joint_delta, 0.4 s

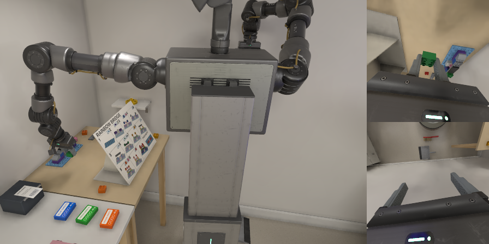R joints 130 18 -122 87 -74 38 153, 562 -205 492, 0 0 -100, 0 100 0, 110. L joints -3 102 -88 98 26 8 82, 183 675 130, 40 -8 -91, 19 98 0, 31. Torso joints 885. Base. Camera -845 89 833, 89 3 -45, 4 -100 1

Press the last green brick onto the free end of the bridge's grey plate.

R500499500500500500500500 L543441637286327643550469 B500500500
